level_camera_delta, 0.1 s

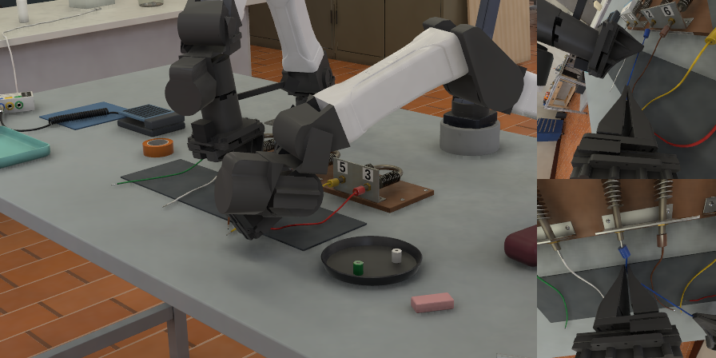R -37 447 1311, 14 99 5, 71 -7 -70, 4. L -28 413 1184, -44 32 84, 55 83 -3, 1. Camera 1293, -1 33 94, 100 4 0

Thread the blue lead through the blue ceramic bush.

R501501501500500500499 L501501500500500499499
